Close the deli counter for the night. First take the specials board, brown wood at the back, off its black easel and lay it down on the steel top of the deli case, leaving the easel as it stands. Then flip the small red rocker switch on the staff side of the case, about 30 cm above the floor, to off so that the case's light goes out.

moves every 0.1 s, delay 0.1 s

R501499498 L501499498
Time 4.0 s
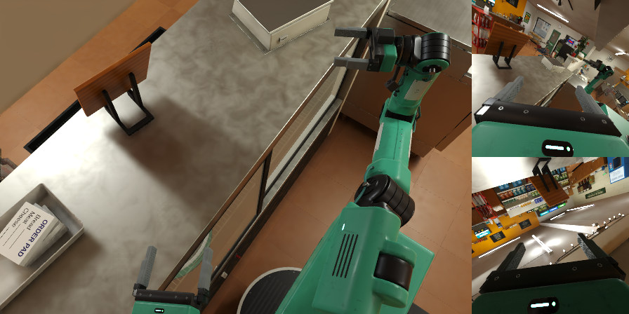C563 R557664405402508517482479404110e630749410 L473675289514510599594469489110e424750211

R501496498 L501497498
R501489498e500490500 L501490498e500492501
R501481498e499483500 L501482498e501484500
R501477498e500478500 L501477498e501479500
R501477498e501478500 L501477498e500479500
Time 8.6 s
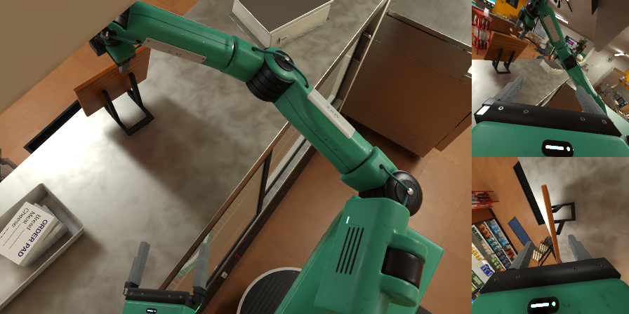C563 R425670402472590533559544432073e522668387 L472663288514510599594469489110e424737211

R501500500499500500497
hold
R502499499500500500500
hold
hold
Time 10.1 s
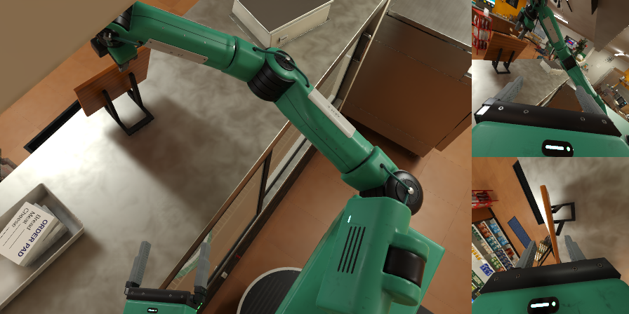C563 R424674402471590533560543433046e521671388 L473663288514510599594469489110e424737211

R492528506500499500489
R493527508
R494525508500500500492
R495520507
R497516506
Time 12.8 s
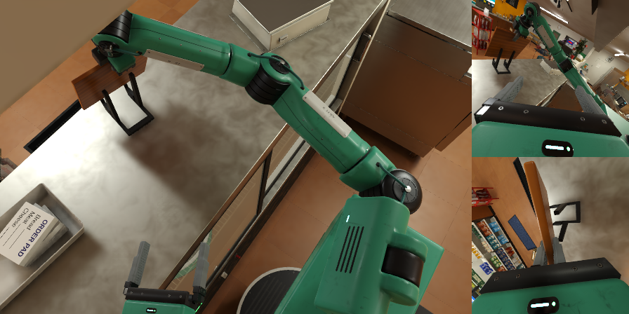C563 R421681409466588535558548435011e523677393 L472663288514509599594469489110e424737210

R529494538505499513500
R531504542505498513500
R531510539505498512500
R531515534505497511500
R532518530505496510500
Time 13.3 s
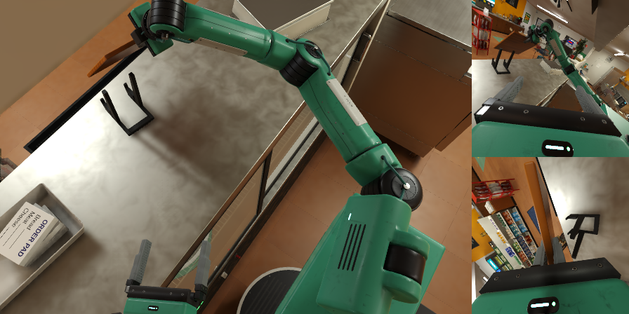C563 R438684429446573541548567443011e549689414 L473663289514510598594469489110e424737210

R532520528506496508500
R532523526506496507500
R532526524506495506500
R533528523507495505500
R532530520507494505500
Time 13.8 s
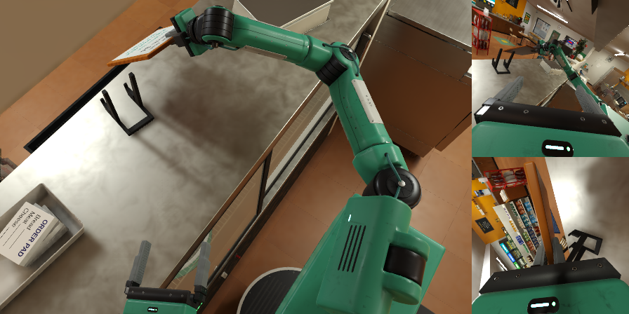C563 R455698443433560544543579456011e577704423 L473663289514510599594469489110e424737210

R531532517507494504500
R531532514508494502500
R529530511508494501500
R522524507506495501500
R514516504504497500500
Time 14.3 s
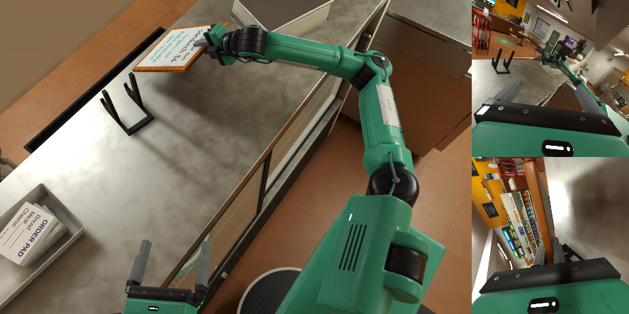C563 R471715450426552543544585472011e602713423 L473663289514510599594469489110e424737210

R507507501502499500500
hold
hold
hold
hold
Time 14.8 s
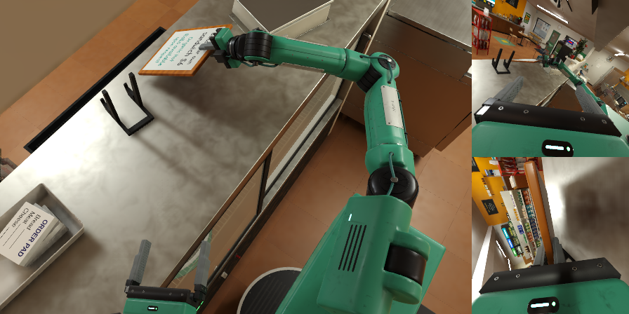C563 R472718450426552543545585474011e604713423 L472663289514510599594469489110e424737210

hold
R500498498
hold
R500498497
hold
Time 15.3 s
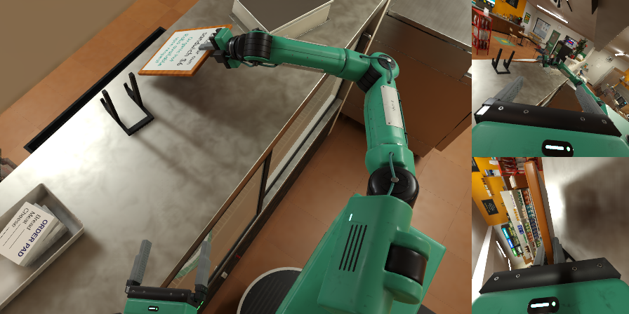C563 R472718450426552543545585474011e604713423 L473663289514510599594469490110e424737210

hold
hold
R503506498502500504500
R505514497503500506500
R507519496503500506500
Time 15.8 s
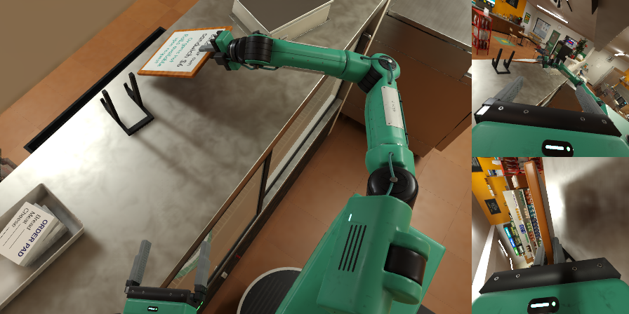C563 R473721449424548544541588476011e607715423 L473663289514510599594469489110e424737210

R507519496503500506500
R506520496503500506500
R506519496503500506500
R506516496503499506500
R505512496503499505540
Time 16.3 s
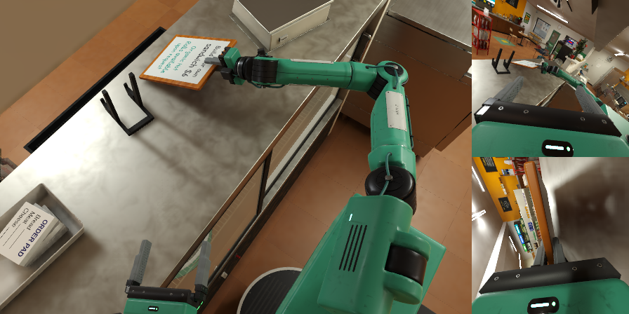C563 R476732448419537546531593481011e614721420 L473663289514510599594469489110e424737210

R504506497502500503540
R502501498501500501540
R501499498500500500540
R501499498500500500540
R501499498500500500522
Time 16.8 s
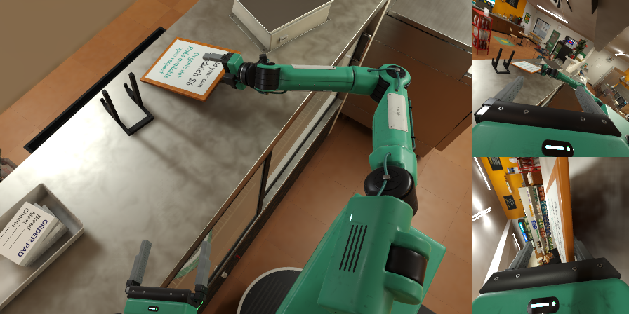C563 R477734447418534546529594483096e615722420 L473663289514510599594469489110e424737210

hold
R501498499
R500499499
R499506500498500497500
R498512500497500494500
R501514499496500491500
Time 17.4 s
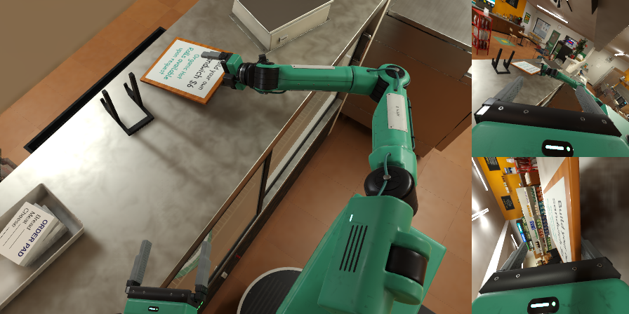C563 R476737448420538545533592481099e614722420 L473663289514510599594469489110e424737210

R506514496495500490500
R513509492495500490500
R519504489496500491500
R522501488496500491500
R521501488496500492500
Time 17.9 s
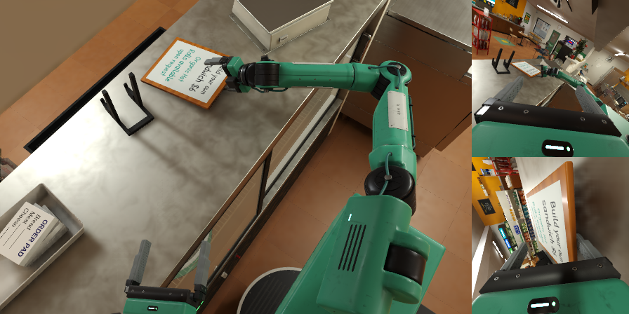C563 R483742444428556541549583472099e616718420 L473663289514510599594469489110e424737210

R517501490496500493500
R514501492497500494500
R508501495498500496500
hold
hold
